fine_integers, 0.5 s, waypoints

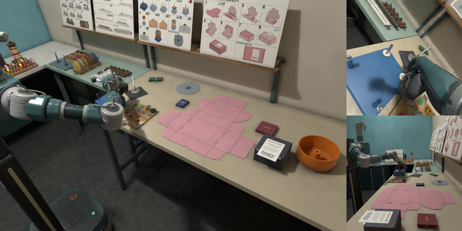R 569 -103 57, 1 0 -100, 91 42 1, 13, tips 18 27 106, 18 66 108, 6 44 63, -10 42 56, -22 42 51. Base. Camera -198 -1174 834, 60 53 -60, 60 -79 -9
56902,-10301,5745,16880,26407,64,1306,1838,2701,10628,1829,6564,10797,625,4450,6303,-1045,4237,5592,-2206,4175,5108,0,0,0

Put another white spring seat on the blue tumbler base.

56847,-10282,11008,16880,26404,68,1911,1737,2250,10680,1734,7043,10796,624,4347,7365,-1009,3988,6348,-2108,3895,5883,5,-13,-1
